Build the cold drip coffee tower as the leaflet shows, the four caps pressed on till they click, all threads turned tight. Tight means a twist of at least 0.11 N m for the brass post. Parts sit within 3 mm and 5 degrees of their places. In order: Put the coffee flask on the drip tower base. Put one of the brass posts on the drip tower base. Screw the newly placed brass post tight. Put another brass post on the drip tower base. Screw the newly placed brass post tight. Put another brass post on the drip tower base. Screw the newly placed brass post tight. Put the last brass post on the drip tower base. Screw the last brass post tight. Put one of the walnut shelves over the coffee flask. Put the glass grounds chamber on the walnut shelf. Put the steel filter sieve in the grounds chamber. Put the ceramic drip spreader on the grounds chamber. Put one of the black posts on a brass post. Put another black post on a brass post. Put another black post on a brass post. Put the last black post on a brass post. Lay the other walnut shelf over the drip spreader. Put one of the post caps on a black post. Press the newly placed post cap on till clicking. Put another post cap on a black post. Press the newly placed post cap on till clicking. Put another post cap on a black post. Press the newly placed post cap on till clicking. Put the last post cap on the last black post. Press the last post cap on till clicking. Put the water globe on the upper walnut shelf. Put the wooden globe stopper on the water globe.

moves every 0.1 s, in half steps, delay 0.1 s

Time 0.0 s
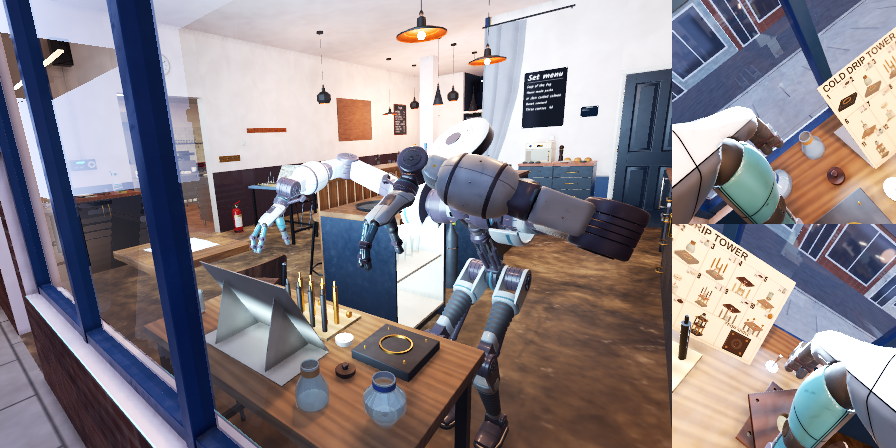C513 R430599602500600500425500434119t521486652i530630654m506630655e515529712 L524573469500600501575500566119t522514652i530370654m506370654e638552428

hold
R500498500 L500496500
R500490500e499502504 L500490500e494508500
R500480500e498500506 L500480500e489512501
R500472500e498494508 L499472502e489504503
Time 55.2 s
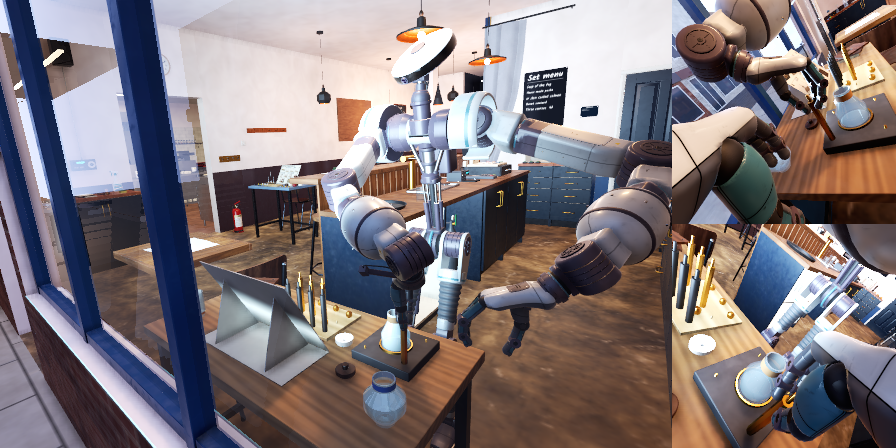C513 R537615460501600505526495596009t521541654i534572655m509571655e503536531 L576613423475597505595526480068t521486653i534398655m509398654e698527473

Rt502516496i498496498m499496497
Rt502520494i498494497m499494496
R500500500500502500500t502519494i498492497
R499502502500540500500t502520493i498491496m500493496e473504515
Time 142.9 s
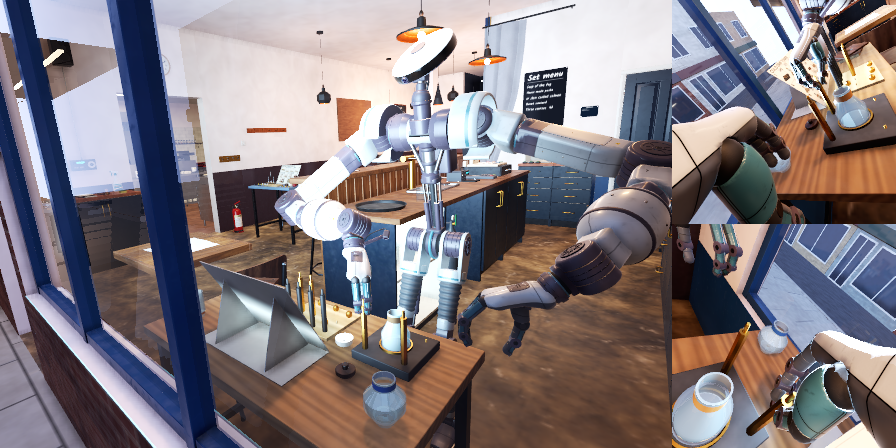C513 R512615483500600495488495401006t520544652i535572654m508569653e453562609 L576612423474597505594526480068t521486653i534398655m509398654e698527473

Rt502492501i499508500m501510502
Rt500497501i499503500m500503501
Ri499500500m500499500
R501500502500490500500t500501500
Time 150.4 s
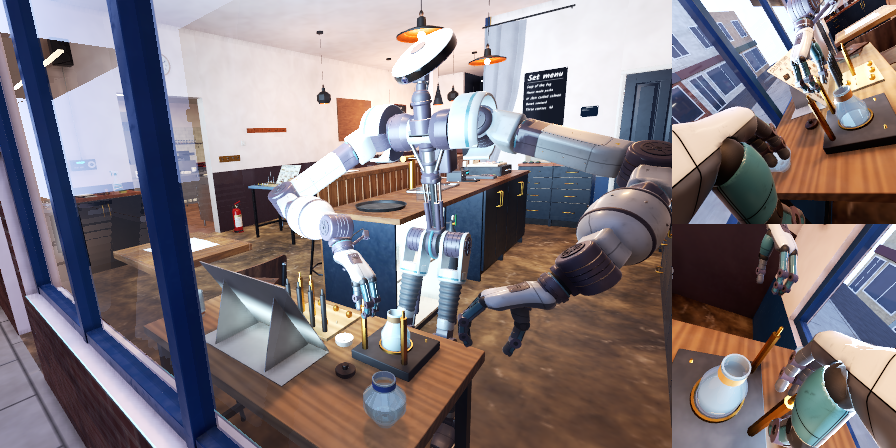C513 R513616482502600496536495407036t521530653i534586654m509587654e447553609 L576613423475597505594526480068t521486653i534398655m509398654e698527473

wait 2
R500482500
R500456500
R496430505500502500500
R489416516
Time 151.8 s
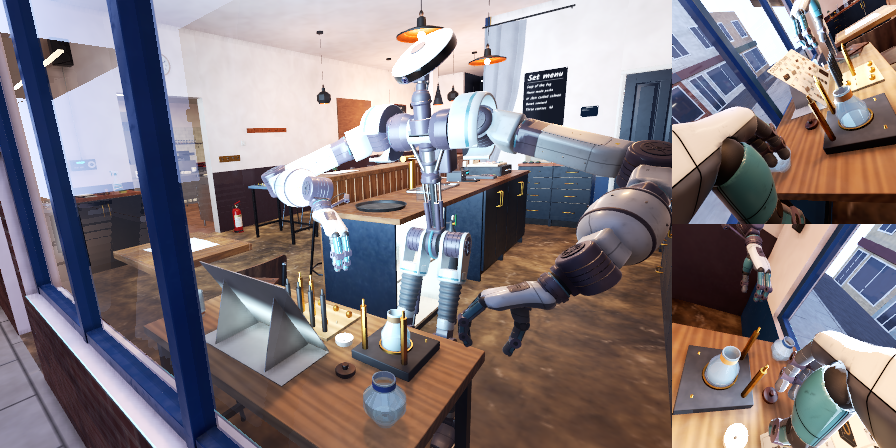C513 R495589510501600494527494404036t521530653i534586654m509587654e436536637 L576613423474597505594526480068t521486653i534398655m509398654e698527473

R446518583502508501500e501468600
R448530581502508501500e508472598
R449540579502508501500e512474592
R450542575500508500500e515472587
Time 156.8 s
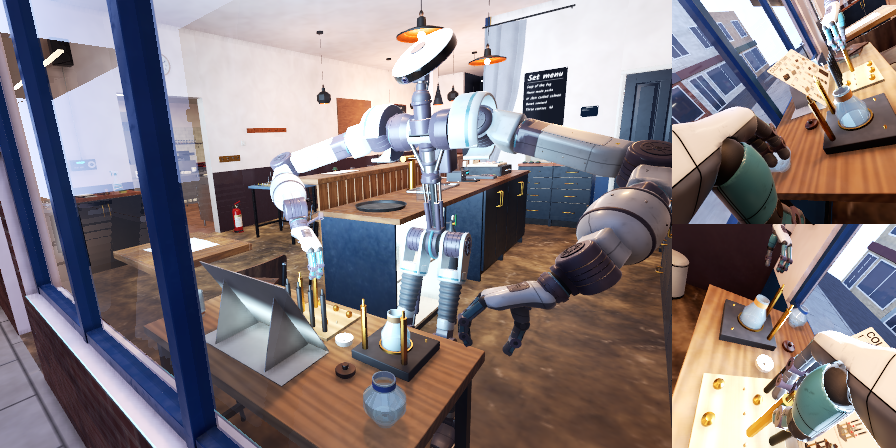C513 R475610544501600495538495408005t521545653i534572655m509568654e440524677 L576613423475597505594526480068t521486653i534398655m509398654e698527473

R539474473502440499500
R540474476501438498500
R538474475501438498500
R538476475502440499500
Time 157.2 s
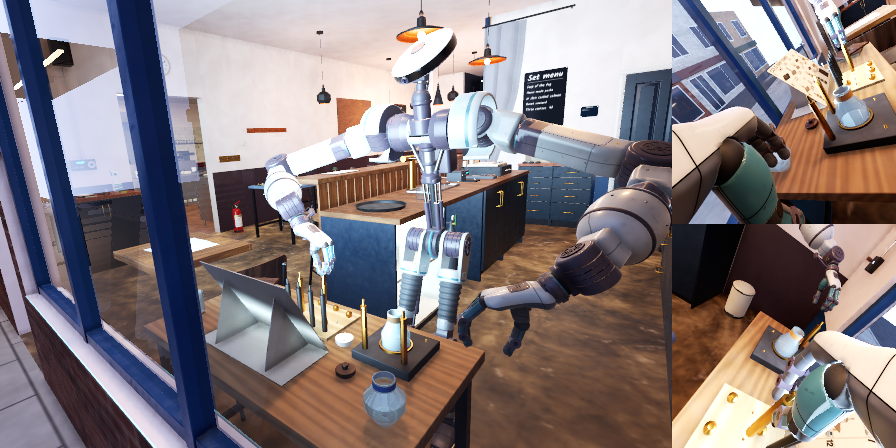C513 R484604538503600496578495438005t521544653i534572655m509568654e435526660 L576613423475597505595526480068t521486653i534398655m509398654e698527473

R539476473502440499500
R539478473502440501500e491512406
R539480473502440501500e494508401
R539484473502440501500e499510398
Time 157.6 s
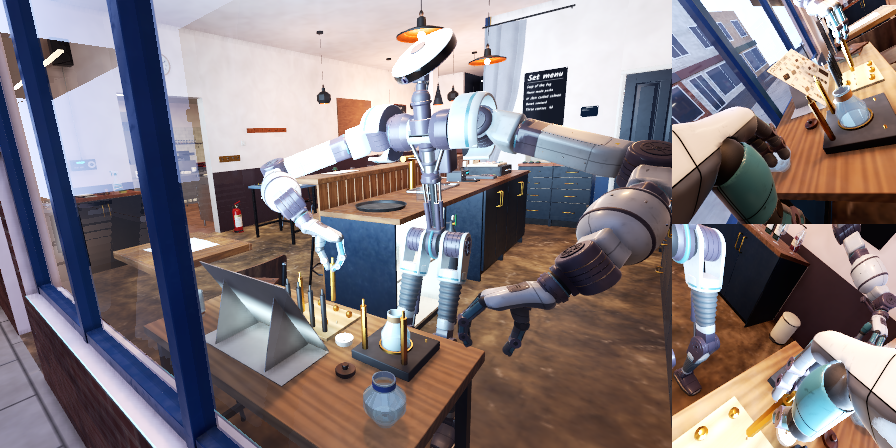C513 R493600533504600498597495478005t521544653i534572655m509568654e433529641 L576613423475597505595526480068t521486653i534398655m509398654e698527473

R540484474502440501500e504510395
R540488474502440501500e507508394
R539490473502440501500e512506391
R539492473502440501500e517504393
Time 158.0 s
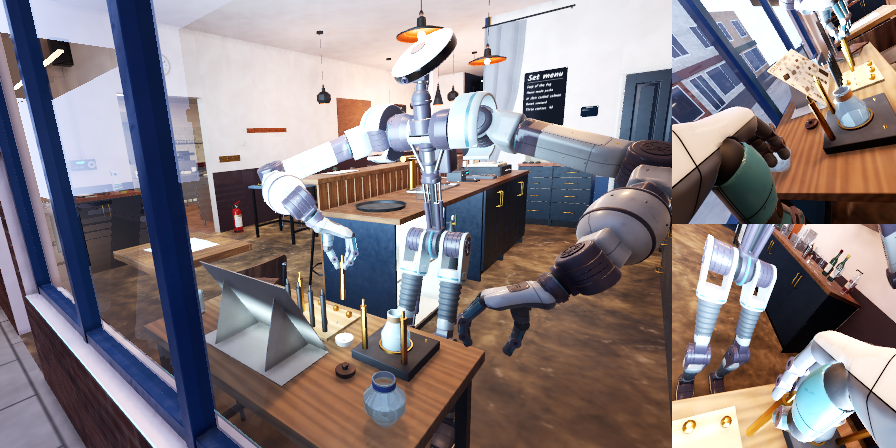C513 R501597527505600500597495523005t521544653i534572655m509568654e435531620 L576613423475597505595526480068t521486653i534398655m509398654e698527473

R540492474502440501500e524502392
R540494474502440501500e527500393
R540500476501438502500e531500396
R540502476501440502500e534500399
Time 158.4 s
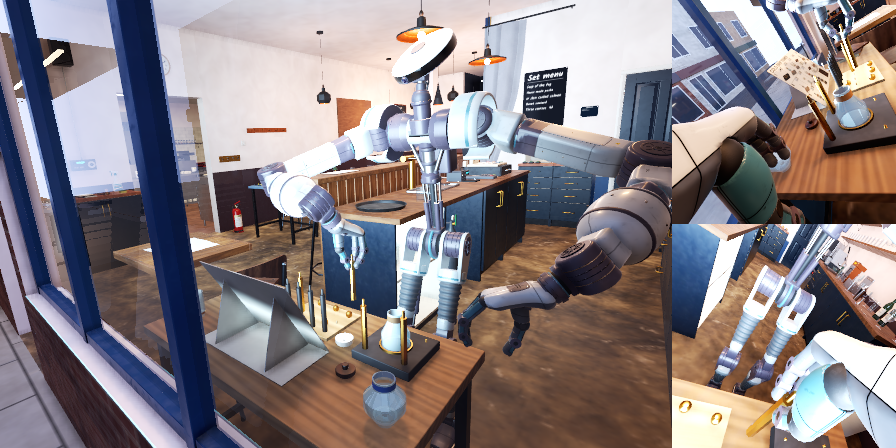C513 R508596523505600502581495559005t521544653i534572655m509568654e438531603 L576613423475597505595526480068t521486653i534398655m509398654e698527473

R540502474501440502500e539498403
R540506474501440502500e541492404
R540508474501440502500e539458399
R540508476501440502500e539430397
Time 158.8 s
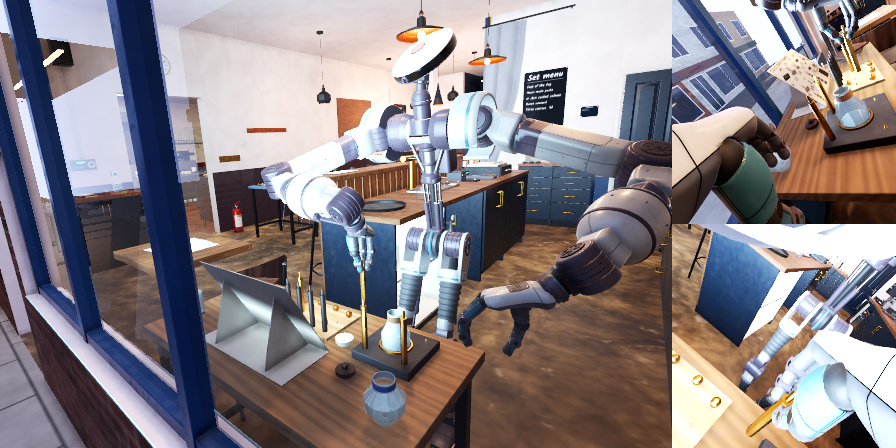C513 R518597517503600504542495591005t521544653i534572655m509568654e448528577 L576613423475597505595526480068t521486653i534398655m509398654e698527473

R540506474499440502500e545422398
R540510476500440500500e550438408
R539512478500440500500e553466421
R538508475499442502500e554484432
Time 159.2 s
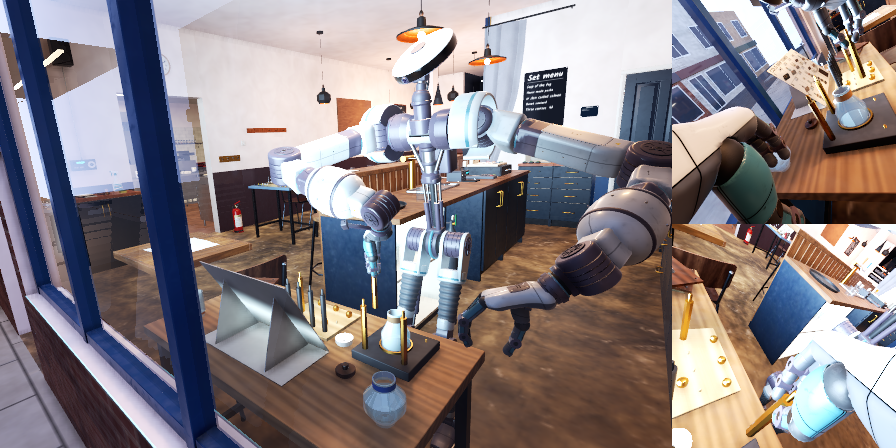C513 R525599512501600505503495600005t521544653i534572655m509568654e455517561 L577613423475597505595526480068t521486653i534398655m509398654e698527473

R537510477499442502500t504516495i497488496m500496498e554492440
R535514479499448502500e552482446
R530520481499456502500e549462449
R520524487498470499500e535472464
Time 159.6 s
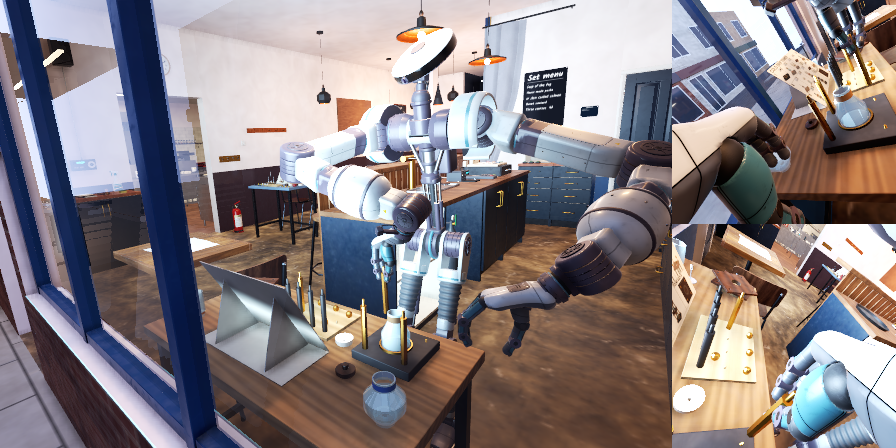C513 R533603506498600505459495591005t522544653i533572655m509568654e470511545 L576612422474597505594526480068t521486653i534398655m509398654e698527473

R510528494498486499500e519498484
R502530501500494500500
R498524499
R500516500
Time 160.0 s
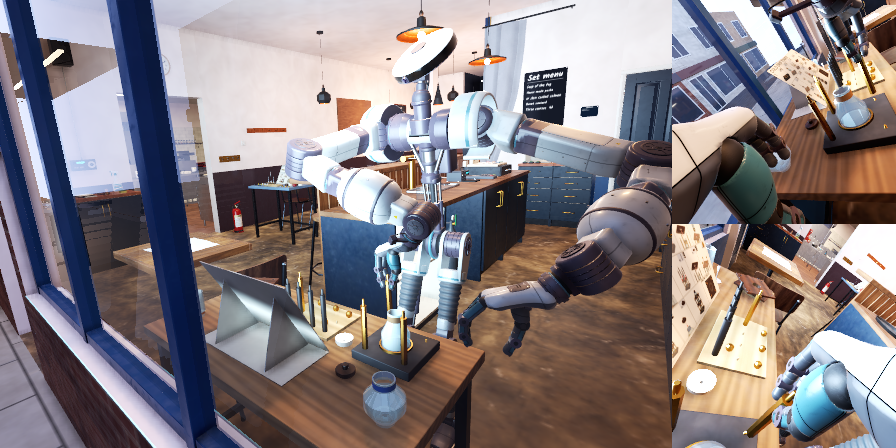C513 R534609506498600505452495588005t522544653i533572655m509568654e472511542 L576612422474597505594526480068t521486653i534398655m509398654e698527473

hold
hold
hold
R495504503
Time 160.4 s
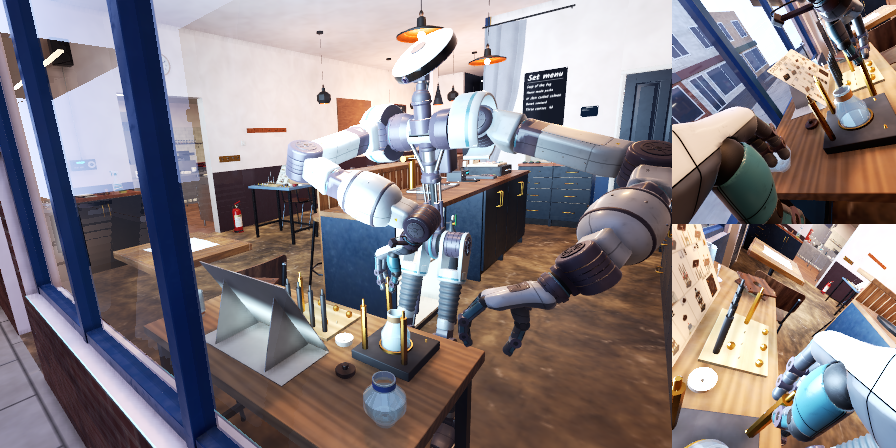C513 R534610506498600504452495588005t522544653i533572655m509568654e473513542 L576613422474597505594526480068t521486653i534398655m509398654e698527473

R491508504
R493510504
R498510501
R500510500
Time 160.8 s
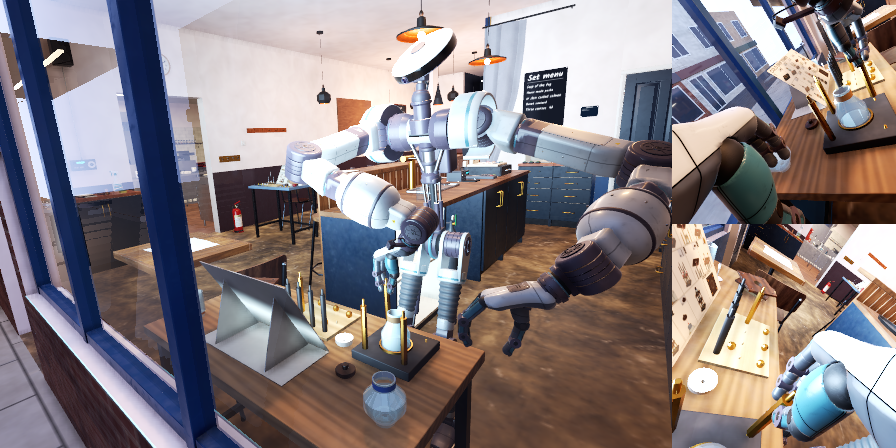C513 R533612506498600504453495588005t522544653i533572655m509568654e472513543 L576613423475597505594526480068t521486653i534398655m509398654e698527473

R500508500
R500508500
R500508500
R500508500
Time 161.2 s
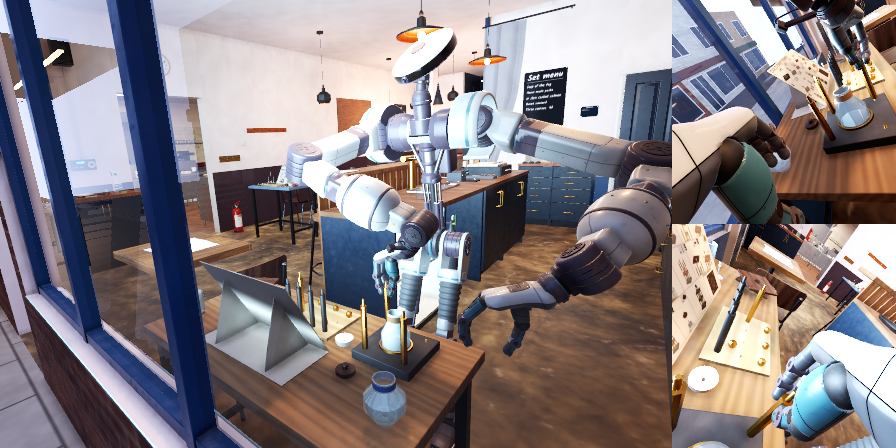C513 R533614506498600504453495588005t522544653i533572655m509568654e473515543 L576613423475597505594526480068t521486653i534398655m509398654e698527473

R500506500
R500504500
Rt504518494m500498499
hold
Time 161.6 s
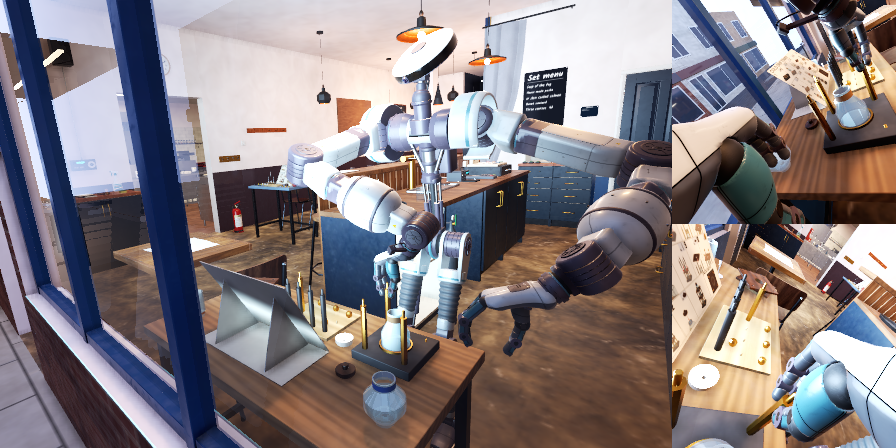C513 R534615506498600504452495588005t521544653i533571655m509568653e473516543 L577613423474597505594526480068t521486653i534398655m509398654e698527473

hold
R498502501i498488495m500497499
R499502502500508500500t504519494
R499502502500550500500e483518518
R498502501500594500500
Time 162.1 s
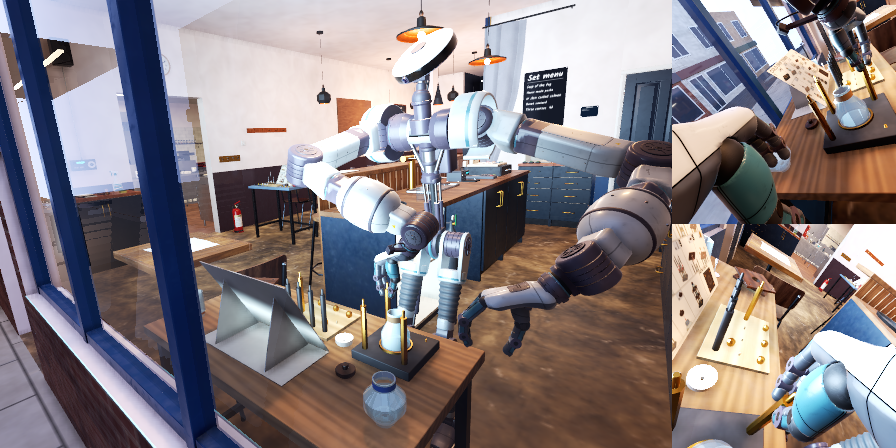C513 R534615506498600504459495591005t521544653i534571655m509568654e473516543 L577613423474597505594526480068t521486653i534398655m509398654e698527473

R498502501501616498500e446542562
R497502503499620498500
R497502503499620498500e429534590
R497502503501620498500
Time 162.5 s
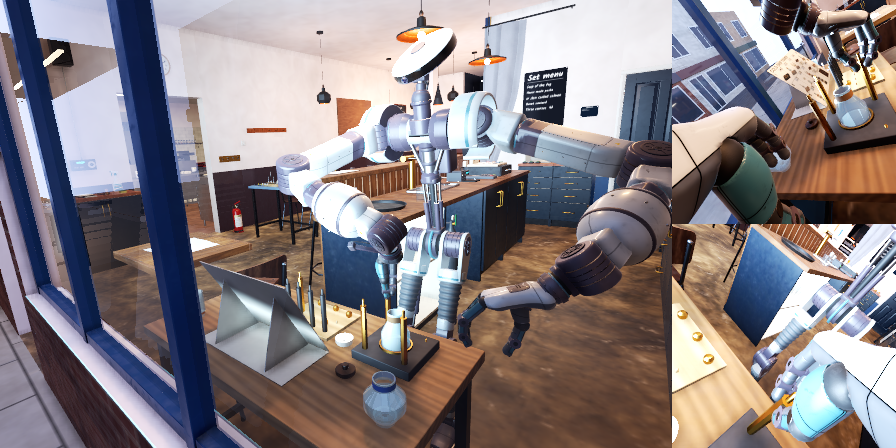C513 R533615506501600504541496591005t521544653i534571654m509568654e462523555 L576613422475597505594526480068t521486653i534398655m509398654e698527473

R499502504499618496500e425522614
R498502506499618496500
R498502506499610498500e437506613
R501502504497600497500
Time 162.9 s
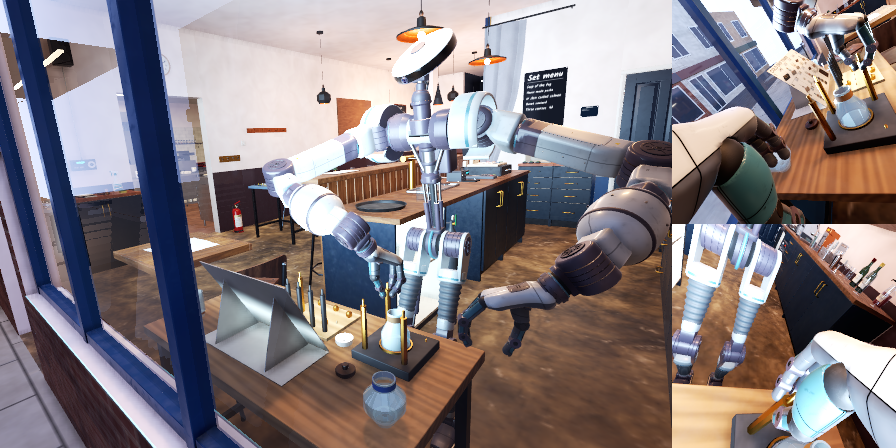C513 R533615506503600502597497526005t521544653i534571654m509568654e448528578 L576613423474597505594526480068t521486653i534398655m509398654e698527473

R501502504497588497500e459484580
R501502502497572497500e470464550
R501502502497560497500
R503502503499556498500e485492539
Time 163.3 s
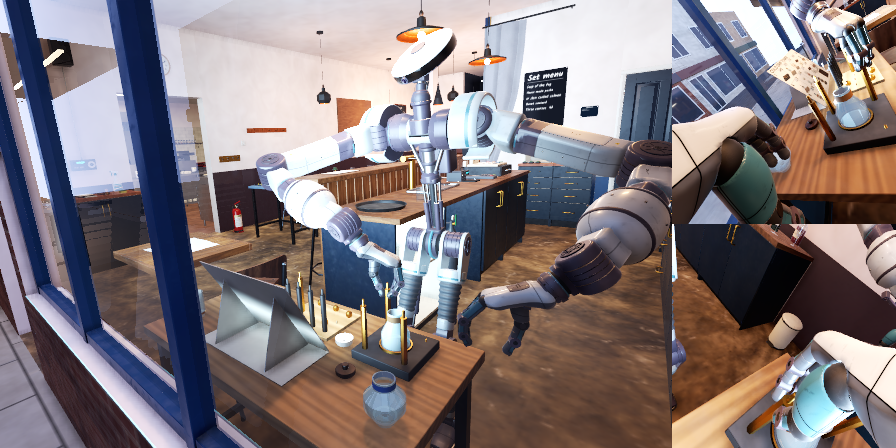C513 R533615506503600499594497466005t521544653i534571654m509568654e439523593 L576612423474597505594526480068t521486653i534398655m509398654e698527473

R503502503499556498500e492542558
R503502503499558498500e502584575
R503502503498560499500
R504502501498560499500t506519494
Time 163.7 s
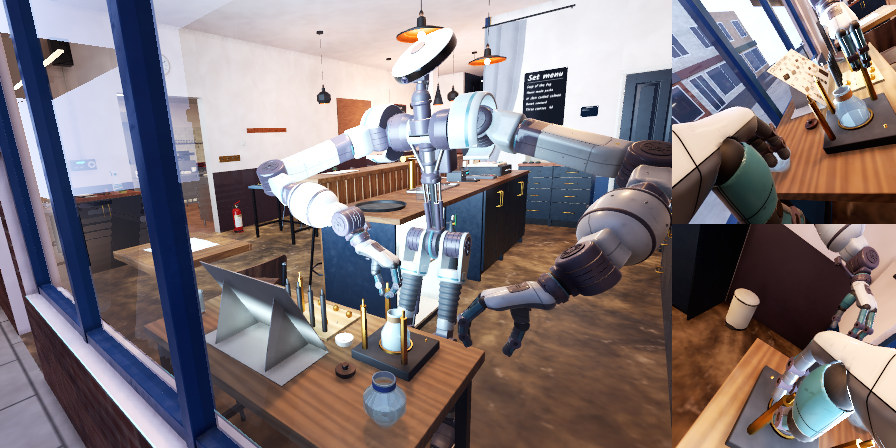C513 R533615507503600498571496430005t520544653i534571654m509569654e437530604 L576613423475597505595526480068t521486653i534398655m509398654e698527473

R504502501498566501500
R504502501498578501500
R504502501498586501500t505517494i498489496
R502502501496562501500t502508498i499495499m500499500
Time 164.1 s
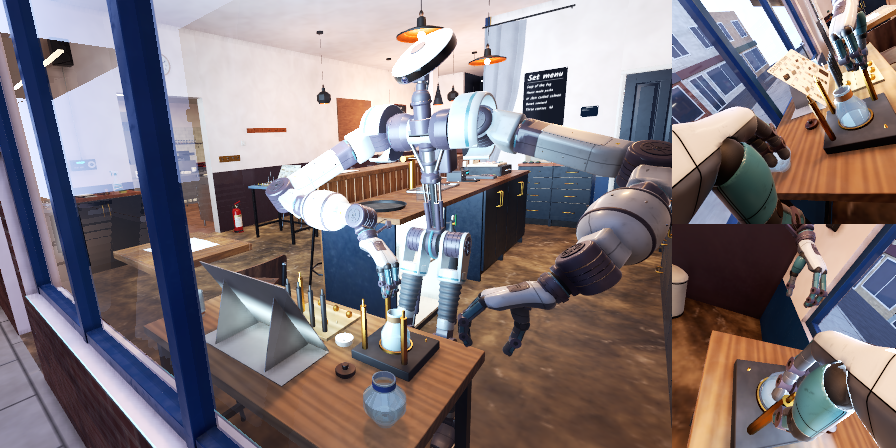C513 R533615507502600497517497402005t521544653i534571654m509569654e446555617 L576613423474597505594526480068t521486653i534398655m509398654e698527473

R502502499498528501500t500499500i499500500m500501500
Ri499500500
R502502499499500502500i500501500m500501500
Rt501500500m500502500
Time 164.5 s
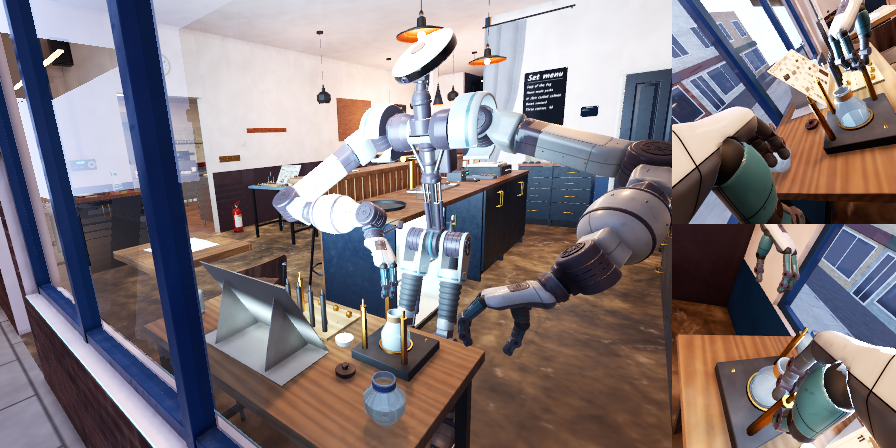C513 R533615507501600496505496400008t520542653i533572655m509569654e449560618 L576612423474597505594526480068t521486653i534398655m509398654e698527473

Rt501499500i500502500m500503500
Rt501495499i500506499m500508500
Rt501494499i500507499m500510500
Rt501496500i500504500m500506501
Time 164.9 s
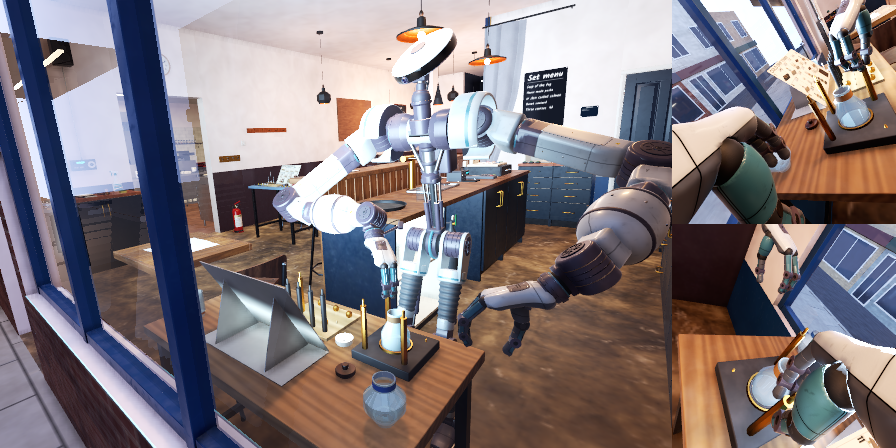C513 R534615507500600495505495400016t521539653i534576654m509575654e449560618 L576613423475597505594526480068t521486653i534398655m509398654e698527473

Rt500499501
R499500502500474500500
R499500502500436500500t500501500m500499500e454420487
R496496499500418500500
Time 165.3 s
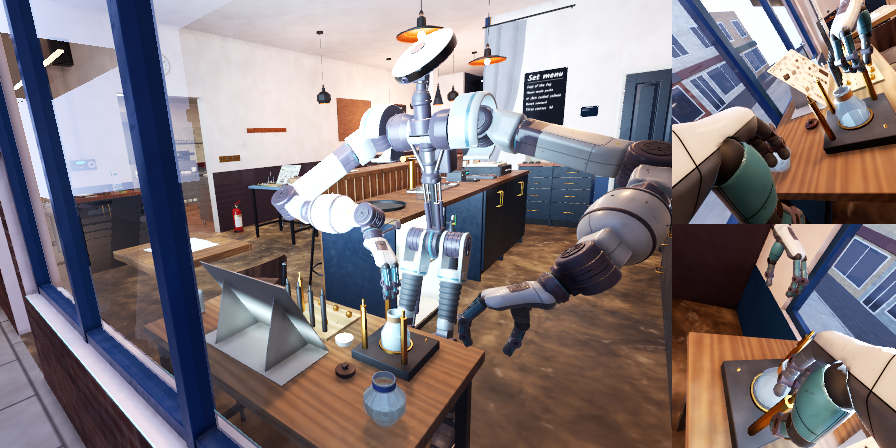C513 R534615507501600495520495402022t521536654i534578655m509579655e448558618 L576613423474597505594526480068t521486653i534398655m509398654e698527473

R494496498501426498500
R497498497503436497500
R499498498502442499500
R497498497501444498500
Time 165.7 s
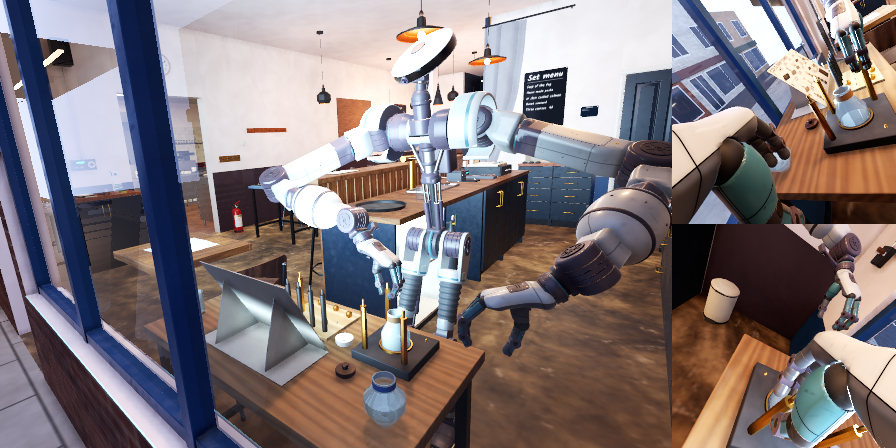C513 R533615507502600496567496426021t521537653i534578655m509579655e439537610 L576613423475597505595526480068t521486653i534398655m509398654e698527473

R496500499502444499500
R497498497502444499500
R499498496502442499500e514508464
R501500498502440499500
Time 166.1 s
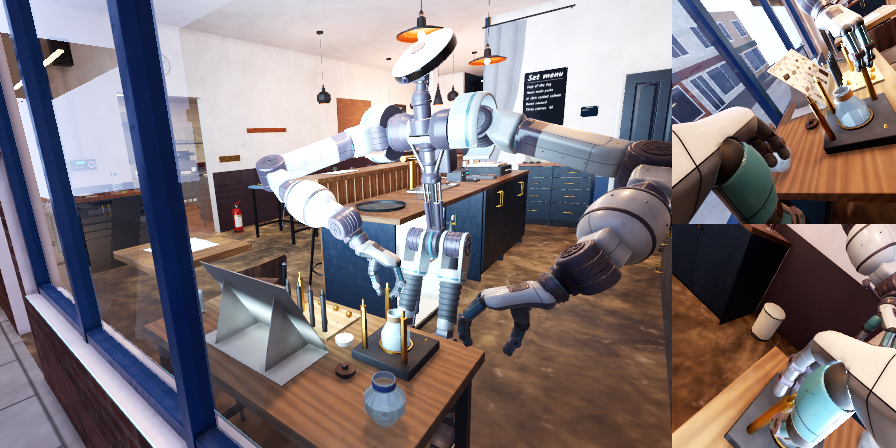C513 R533615507503600497592496460021t521537653i534578655m509579655e437525599 L576613423475597505595526480068t521486653i534398655m509398654e698527473

R501500498502428499500
R501498496502414501500
R501500496502404501500e546504403
R503500497504394501500
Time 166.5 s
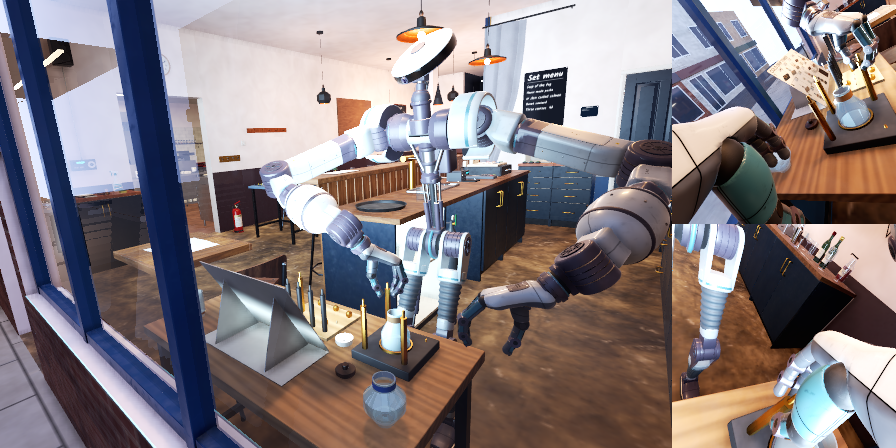C513 R533615507505600499598495517021t521537653i534578655m509579655e443530588 L576612423475597505595526480068t521486653i534398655m509398654e698527473

R504498495503386503500e569486380
R503498497501382502500e574476382
R503498497501382502500
R504500499503384505500e573468400
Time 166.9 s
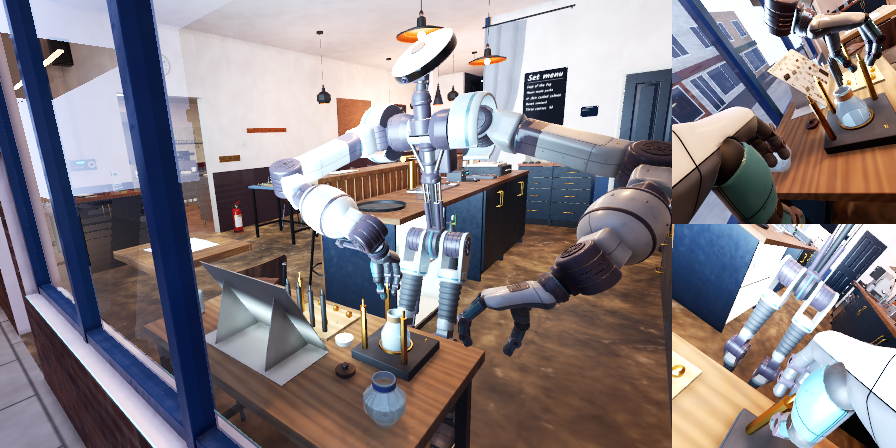C513 R533615506504600502552496585021t521537653i534578655m509579655e456527565 L576612422475597505595526480068t521486653i534398655m509398654e698527473

R504500499500384506500
R502498499501384504500e562456426
R504498501501410504500t500503500i500497500m500496500
R502496501501456504500t500505500i500495500m500495500
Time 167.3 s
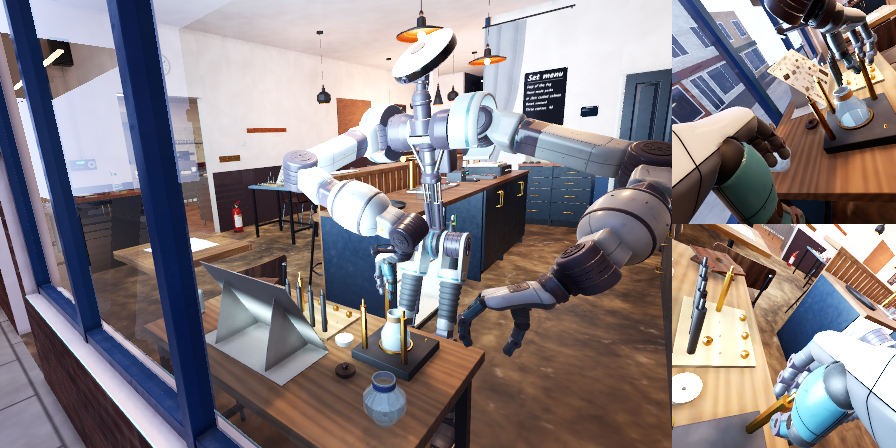C513 R534615506500600504466496594020t521537653i534578655m509578655e471519546 L576612422474597505594526480068t521486653i534398655m509398654e698527473

Ri500495500m500495500
Rt500504500i500495500m500495500
Rt500504500i500499500m500495500
Rt500499500m500495500
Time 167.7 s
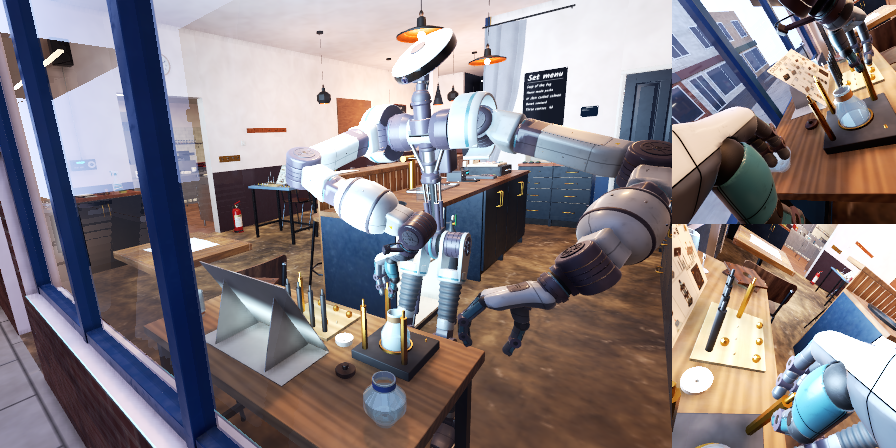C513 R534615506499600504461495592011t521541653i534573655m509572655e472518545 L576613423475597505595526480068t521486653i534398655m509398654e698527473

Ri500501500m500494500
Rt501505499i499496499m500498499
Rt501513497i499493498m500496497
Rt502515496i499492498m499495496
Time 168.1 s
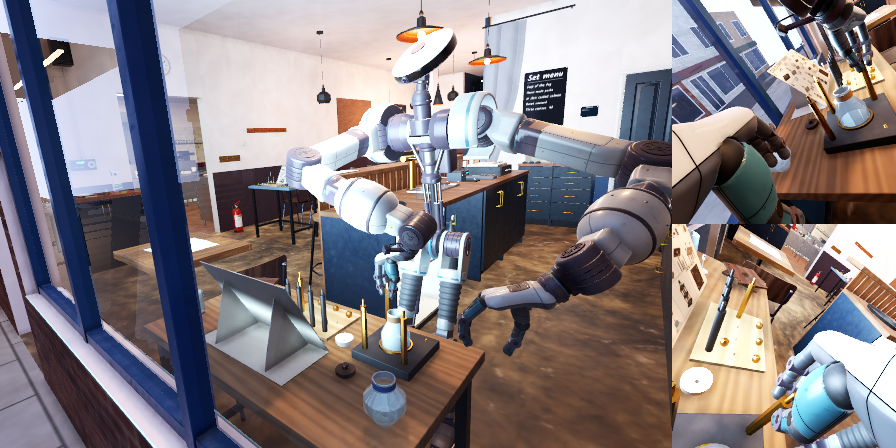C513 R534615506498600504461495592007t521542653i534573655m509569655e472518545 L576613423474597505594526480068t521486653i534398655m509398654e698527473

R498502499500524500500
R498504499500572500500t502514496i499492498e472528534
R496506501500604500500t502514496i498491497
R493506502501614498500t502516495m500496499e440540573
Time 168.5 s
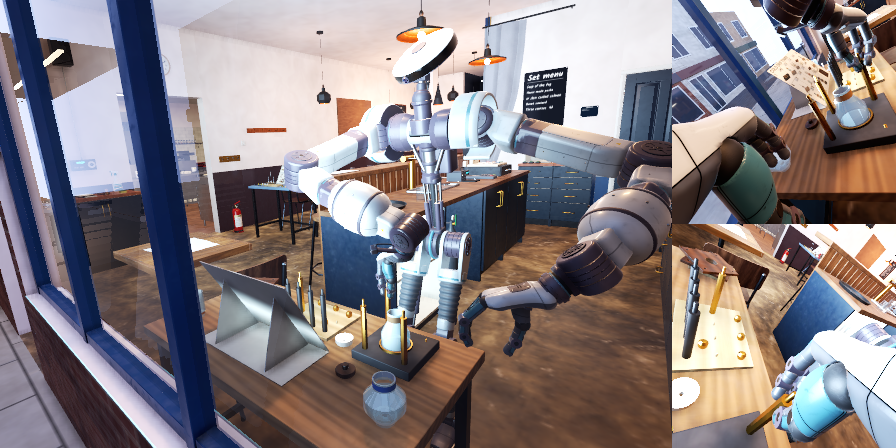C513 R534615506499600504495496600004t521544653i535572655m508566653e469521548 L577613422474597505594526480068t521486653i534398655m509398654e698527473

R495504503499616498500t503518494i497490496
R495504503499618498500m500496498e427530600
R496504505499618498500
R496504505499616496500i498489496m500496498e429518619
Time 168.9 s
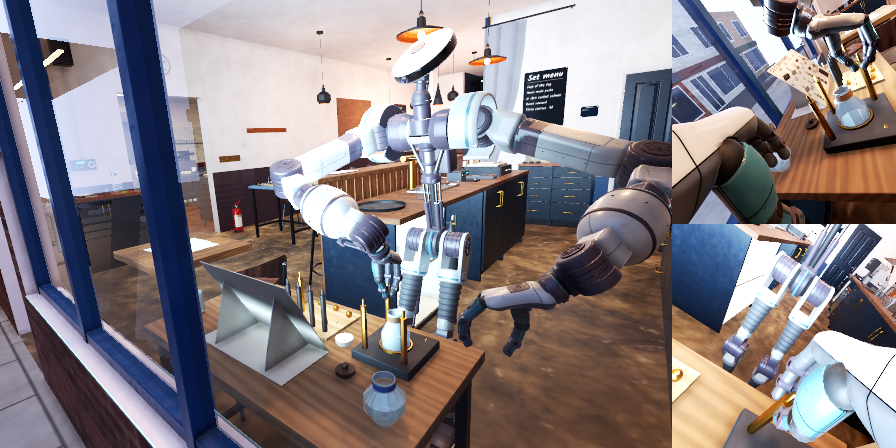C513 R533615506502600503573497568004t520544653i534572655m508566653e456528565 L576613423474597505594526480068t521486653i534398655m509398654e698527473

R496504505499612496500
R498504506499602498500e447502608
R500504506497594497500
R500504506497582497500e465486575
